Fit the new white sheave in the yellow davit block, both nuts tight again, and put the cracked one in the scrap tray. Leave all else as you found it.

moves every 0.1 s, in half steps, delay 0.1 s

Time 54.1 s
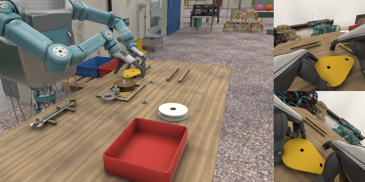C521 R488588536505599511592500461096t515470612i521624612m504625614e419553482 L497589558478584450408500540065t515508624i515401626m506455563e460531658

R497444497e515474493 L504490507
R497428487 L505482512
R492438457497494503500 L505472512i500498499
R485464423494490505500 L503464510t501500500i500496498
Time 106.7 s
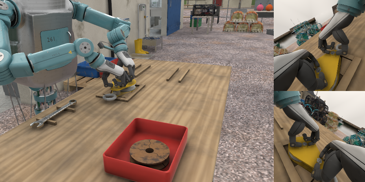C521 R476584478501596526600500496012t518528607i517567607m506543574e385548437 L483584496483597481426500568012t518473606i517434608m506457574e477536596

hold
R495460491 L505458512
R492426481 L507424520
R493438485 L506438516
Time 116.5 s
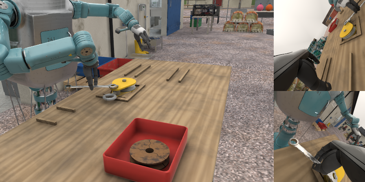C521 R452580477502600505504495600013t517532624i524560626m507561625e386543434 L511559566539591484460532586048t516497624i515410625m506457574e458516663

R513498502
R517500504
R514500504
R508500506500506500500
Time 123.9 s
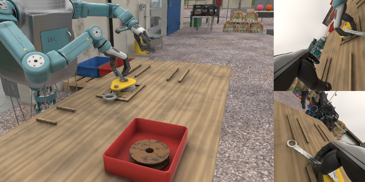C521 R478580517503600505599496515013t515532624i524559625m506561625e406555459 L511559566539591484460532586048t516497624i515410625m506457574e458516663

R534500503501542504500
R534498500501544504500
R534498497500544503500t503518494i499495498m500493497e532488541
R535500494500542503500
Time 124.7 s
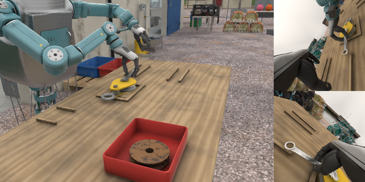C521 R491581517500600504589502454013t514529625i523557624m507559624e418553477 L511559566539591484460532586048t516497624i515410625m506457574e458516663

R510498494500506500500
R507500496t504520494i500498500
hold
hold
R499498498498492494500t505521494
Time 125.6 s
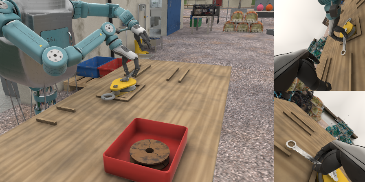C521 R491580517503600503589498455013t515531625i524558625m507560625e417554476 L511559566539591484460532586048t516497624i515410625m506457574e458516663

R497500521m499491496
R500498531
R502492533
R501460526
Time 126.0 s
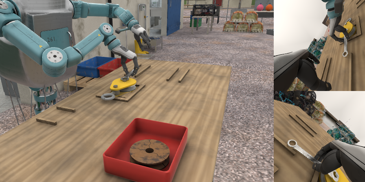C521 R490580521506600502592495461013t516533624i524560626m506561625e417555477 L511560566539591484460532586048t516497624i515410625m506457574e458516663

R495432510e523470502
R475438474t500517494i498491497e507478468
R454464437e485480426
R442486416500502500500e468478397
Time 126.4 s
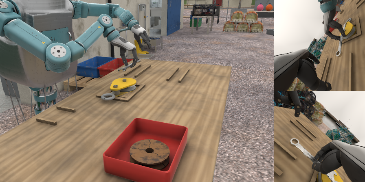C521 R488570522506600502592495461013t518532625i524560626m506560625e420551477 L511560566539591484460532586048t516497624i515410625m506457574e458516663

R437496410e455484397
R435502408498502501500e441500408
R437504407500502503500e430506420
R437504407500504503500e423502424
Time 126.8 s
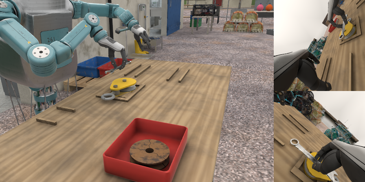C521 R476568504507600501591494460013t517533624i524560626m506560625e411549457 L511560566539591484460532586048t516497624i515410625m506457574e458516663

R437504410e417498426
R437502410t499517494m500493497e411492429
R437502410500502500500e402486431
R438502408e396476436
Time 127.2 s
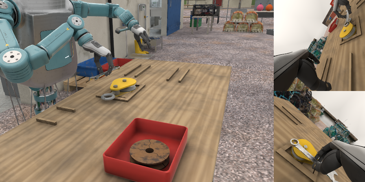C521 R462569485506600501591495458013t517533624i524560626m506560625e394548441 L511560566539591484460532586048t516497624i515410625m506457574e458516663

R437504410498504501500e391466443
R437502410e385464453
R437502410
R438502408500502500500
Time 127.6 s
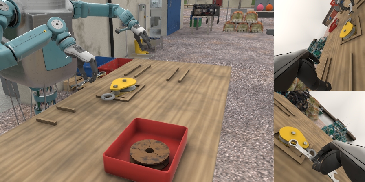C521 R449570466506600501590495457013t516533624i524560626m507561625e371542429 L511559566539591484460532586048t516497624i515410625m506457574e458516663

R438502408
R438502408498504501500
R438504408
R443514417
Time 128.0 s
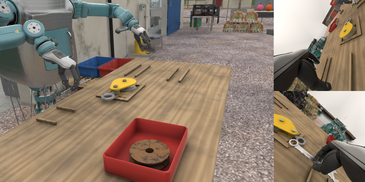C521 R436570447506600500589495455013t516533624i524560626m507561625e346526424 L511560566539591484460532586048t516497624i515410625m506457574e458516663

R451530429500502500500
R470550455
R487562482
R497558497
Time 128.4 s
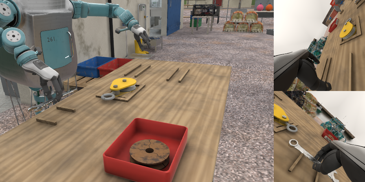C521 R426577433506600500589495454013t516533624i524560626m507561625e334508426 L511559566539591484460532586048t516497624i515410625m506457574e458516663

R500546500
R501530502t499517494i499492497
R500518500
hold
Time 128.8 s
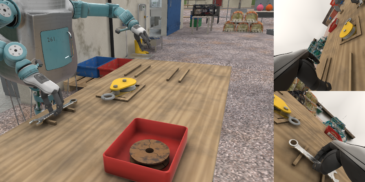C521 R426586432506600500589495454013t516533624i524560626m507561625e335513425 L511560566539591484460532586048t516497624i515410625m506457574e458516663

hold
hold
Rt501509497i500497499m499495498
Rt501500500i500500501m500499500
Rt500499500i500501500m500501500
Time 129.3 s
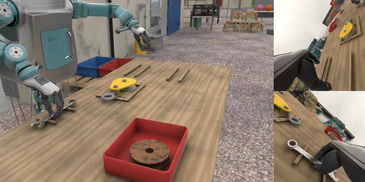C521 R426588432506600500589495454013t514532624i524559625m507561625e336514425 L511559566539591484460532586048t516497624i515410625m506457574e458516663

Rt500499500i500502500m500502500
Rt500499499i500502499m500502499
Rt500498500i500503500m500503500
Rt500492500i500509500m500508500
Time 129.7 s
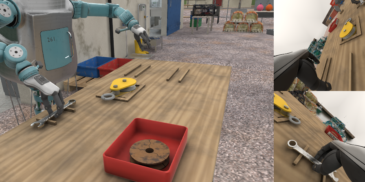C521 R426587432506600500589495454017t515530624i524562625m507563625e336514425 L511560566539591484460532586048t516497624i515410625m506457574e458516663

Rt500487500i500514500m500513500
Rt500484500i500517500m500516500
Rt500482500i500518500m500518500
Rt500484500i500516500m500515500
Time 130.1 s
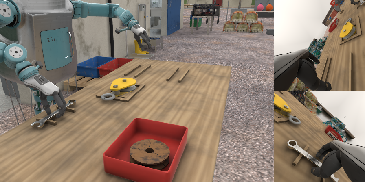C521 R426587432506600500589495454041t515519624i524575625m507576625e336514425 L511560566539591484460532586048t516497624i515410625m506457574e458516663

hold
hold
hold
hold
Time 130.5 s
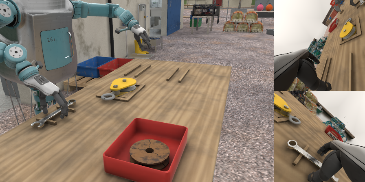C521 R426587432506600500589495454072t515503624i524590626m507590625e336514425 L511559566539591484460532586048t516497624i515410625m506457574e458516663

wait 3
R500490500
R500468500
R512446495496500495500
R534430487489500491500
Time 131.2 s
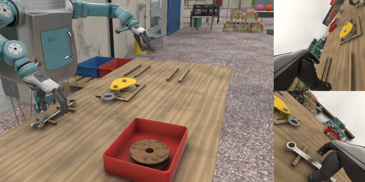C521 R426583432506600500589495454072t515503624i524591626m507590625e335512425 L511559566539591484460532586048t516497624i515410625m506457574e458516663

R556426479484500484500
R570426472479500478500
R576430470477500475500
R576432470475502477500
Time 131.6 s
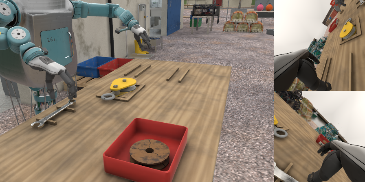C521 R438568427518598488587478456073t515503624i524591626m507590625e337514425 L511560566539591484460532586048t516497624i515410625m506457574e458516663

R570440472478502480500
R556450476483500483500
R537468485488500489500e524516498
R516486494
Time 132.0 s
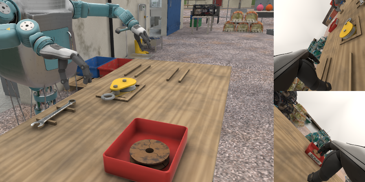C521 R452556421531592474583461460073t515503624i524591626m507590625e345525424 L511560566539591484460532586048t516497624i515410625m506457574e458516663

R504496499497500497500
R500500500
hold
hold
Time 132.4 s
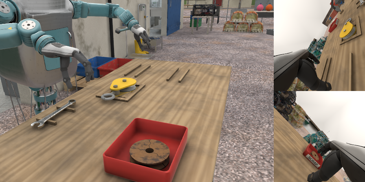C521 R453555421532591473582459460073t515503624i524591626m507590625e347525424 L511559566539591484460532586048t516497624i515410625m506457574e458516663

hold
hold
hold
hold
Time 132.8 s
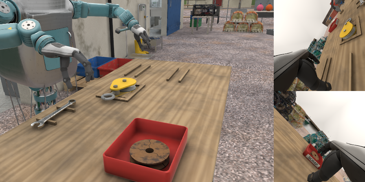C521 R453555421532591473582459460073t515503624i524591626m507590625e347525424 L511559566539591484460532586048t516497624i515410625m506457574e458516663

hold
hold
hold
hold
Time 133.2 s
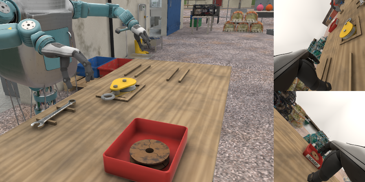C521 R453555421532591473582459460073t515503624i524591626m507590625e347525424 L511559566539591484460532586048t516497624i515410625m506457574e458516663

done
